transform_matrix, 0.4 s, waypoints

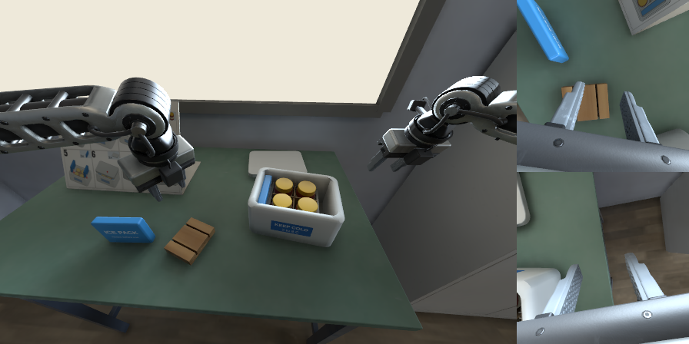R 519 -304 153, 36 3 -93, 7 -100 0, 54. L 386 230 159, 21 25 -95, 80 -60 2, 46. Base. Camera 125 7 439, 77 6 -64, 8 -100 0
right matrix: 0.932 0.070 0.356 0.519 0.065 -0.998 0.027 -0.304 0.357 -0.002 -0.934 0.153; gripper: 0.054
left matrix: 0.561 0.802 0.208 0.386 0.762 -0.598 0.250 0.230 0.325 0.018 -0.946 0.159; gripper: 0.046
base: 0.000 0.000 0.000

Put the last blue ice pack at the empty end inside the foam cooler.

right matrix: 0.932 0.070 0.356 0.519 0.065 -0.998 0.026 -0.303 0.357 -0.002 -0.934 0.153
left matrix: 0.197 0.978 0.072 0.357 0.928 -0.210 0.307 0.316 0.315 0.006 -0.949 0.147
